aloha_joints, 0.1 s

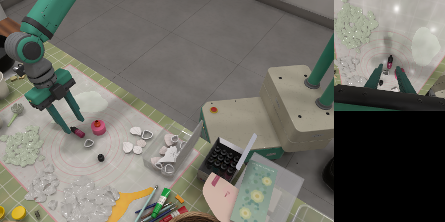R joints 2 88 -117 57 123 -67 -93, 687 334 56, -21 20 -96, -67 -74 0, 46. Camera 464 887 794, -8 -61 -79, -99 12 0
[0.035, 1.544, -2.039, 0.992, 2.138, -1.162, -1.627, 0.36]

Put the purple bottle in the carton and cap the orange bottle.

[0.032, 1.532, -2.038, 0.981, 2.132, -1.159, -1.631, 0.36]
